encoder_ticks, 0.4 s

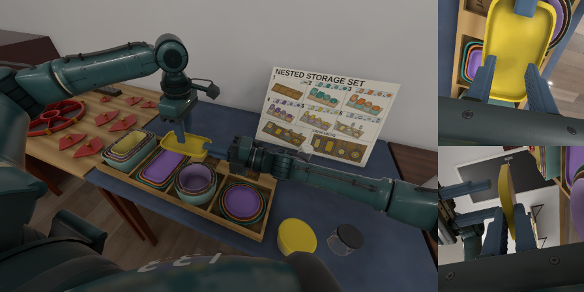R joints 73 9 -103 78 23 28 139, 426 212 165, -9 100 -1, 0 -1 -100, 10. L joints 92 62 -83 111 94 -98 -36, 421 279 202, 1 0 -100, -100 -8 -1, 36. Torso joints 345. Base. Head 24 43. Camera 105 34 518, 67 30 -68, 41 -91 0
2878,2155,878,2938,2308,2369,3634,10,3091,2751,1107,3316,3114,936,1643,36,345,0,0,2048,2320,2538

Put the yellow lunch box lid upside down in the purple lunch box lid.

2877,2155,878,2938,2308,2369,3634,0,3072,2760,1101,3325,3098,954,1642,36,345,0,0,2048,2320,2538
